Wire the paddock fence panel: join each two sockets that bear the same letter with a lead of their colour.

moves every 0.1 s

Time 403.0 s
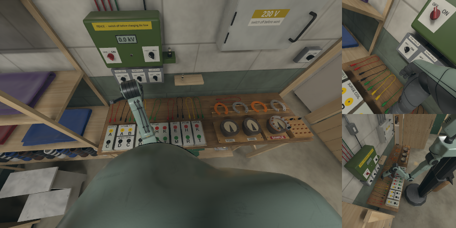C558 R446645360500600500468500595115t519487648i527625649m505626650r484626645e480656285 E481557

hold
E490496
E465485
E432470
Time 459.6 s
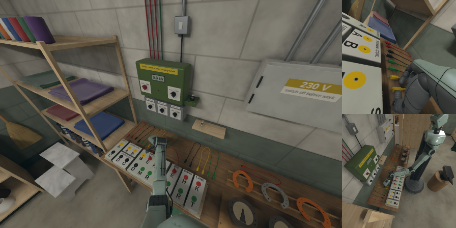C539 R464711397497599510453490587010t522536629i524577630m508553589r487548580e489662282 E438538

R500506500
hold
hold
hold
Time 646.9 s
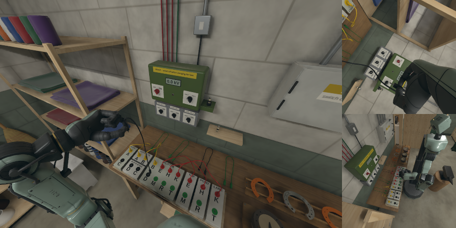C539 R461579325595517524476500597000t522546629i524570632m508554576r487552568e432647271 E438538

R496520502
R495528503
R494535503
R494540505
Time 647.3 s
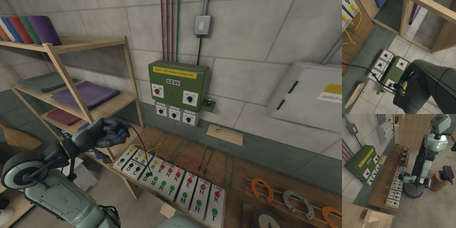C539 R459591326596517524476500597000t522546629i524570632m508554576r487552568e440655265 E438538

R496540509
R500538513
R505536521499500501500
R510535527
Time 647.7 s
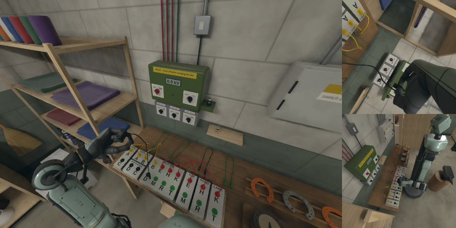C539 R459608333596517524476500597000t522546629i524570632m508554576r487552568e452663261 E438538

R513533532
R514532534
R513533533500498500500
R510534532501495500500
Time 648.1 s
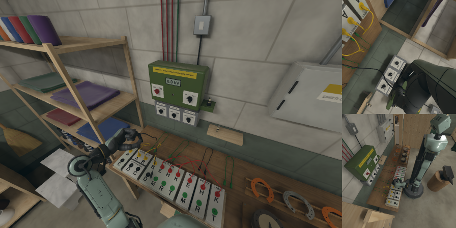C539 R465623347596517523476500597000t522546629i524570632m508554576r487552568e462667260 E438538

R504538529501492500500
R497542524501489500500
R490544519501485500500
R486545513501483499500
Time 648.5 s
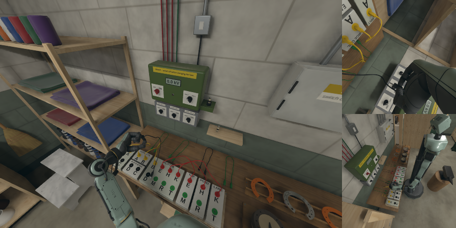C539 R464642359591517538462499592000t522546629i524570632m508554576r487552568e472671253 E438538

R483543503501484499500
R480540493501487500500
R477536483501489500500
R476531476500491499500
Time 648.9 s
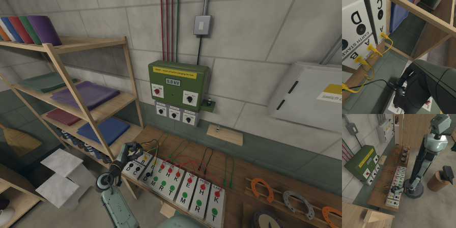C539 R455660357582515555444499583000t522546629i524570632m508554576r487552568e482674242 E438538

R479526474500493499500
R482522477500495500500
R487516484500497500500
R492510491500498500500
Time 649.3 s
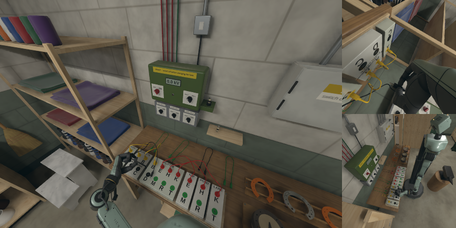C539 R447670348577514562438499578000t522546629i524570632m508554576r487552568e487675236 E438538

R497504496
hold
hold
hold
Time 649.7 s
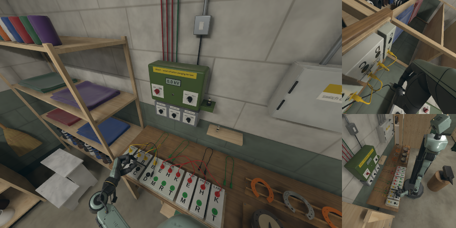C539 R446671347577514563437499578000t522546629i524570632m508554576r487552568e487675235 E438538

hold
hold
hold
R500506500499500501500
R500514500t503527482
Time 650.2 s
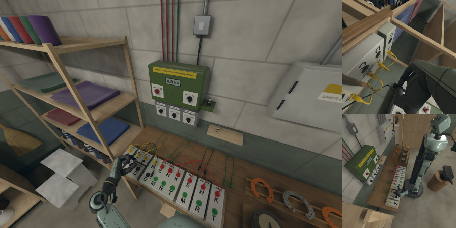C539 R446672347577515562437499578000t522546629i524570632m508554576r487552568e487675235 E438538

R500525499497501502500
R500534499496501503500
R500535499496500503500
R500530499496500503500
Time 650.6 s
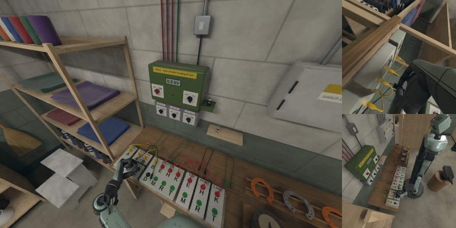C539 R446685346577521561438501578000t522546629i524570632m508554576r487552568e488675234 E438538

R500522499
R500515499499500501500
R500509500
R500504500
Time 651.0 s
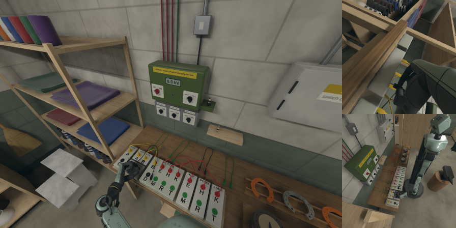C539 R446693346576523560438501578000t521546629i524570632m508554576r487552568e488675234 E438538

hold
R500501500
hold
hold
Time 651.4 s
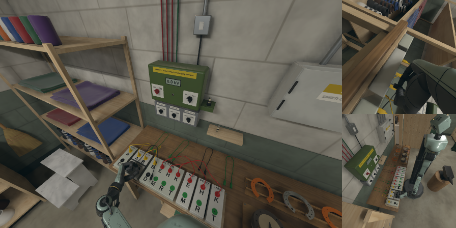C539 R446693346576524560438501578000t521546629i524570632m508554576r487552568e488675234 E438538

R500502500
R500504500
R500505500
R500504500
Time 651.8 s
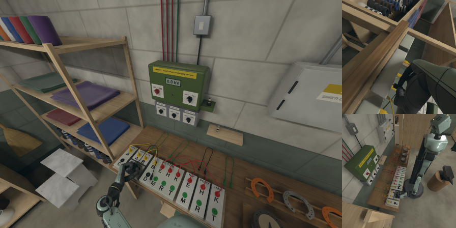C539 R446694346576523560438501578000t521546629i524570632m508554576r487552568e488675234 E438538

hold
hold
hold
R500501500t503515491i504483489
R500500500t500502499i500498499
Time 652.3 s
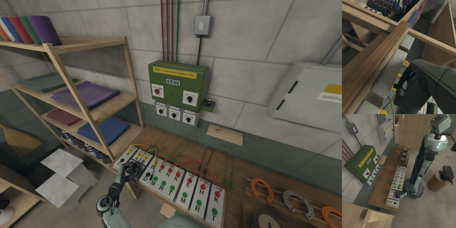C539 R446695346576524560438501578000t521546629i524570632m508554576r487552568e488675234 E438538

Rt500499500i500501500
hold
Rt500499500i500501500
R501499501t500499500i500501500
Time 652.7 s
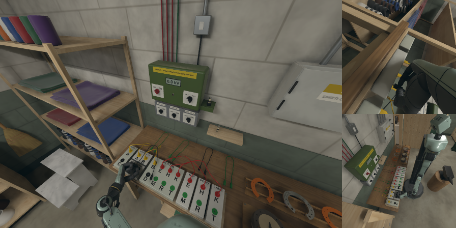C539 R446695346576524560438501578000t521544629i524572632m508554576r487552568e489675234 E438538

R500495501503500498500t500496500i499504500
R499491501505500496500t500495500i499505500
R499489501504500497500i500503500
R499488501i500499500m500499504r500498504
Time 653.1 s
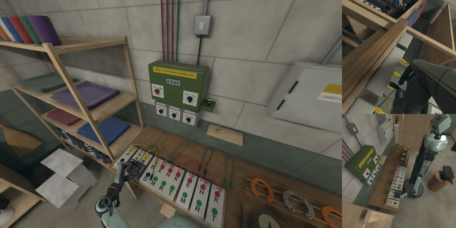C539 R446690346577517561438499578007t521540629i523576632m508554576r487552568e488675234 E438538

R499492501t501500500i500497499m500498508r500499506
R500497500i500497499m500498509r500499506
Rt501501500m500500508r500499506
Ri500499499m500500506r500498505
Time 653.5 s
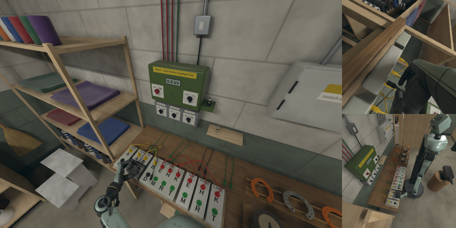C539 R445689346577518561438499578004t522540629i524573631m508552586r487550576e488675234 E438538

Ri501497499m500501504r500498505
R500501500t501504500i501494500
R500502500t501504500
R500502500t500504500i500495500
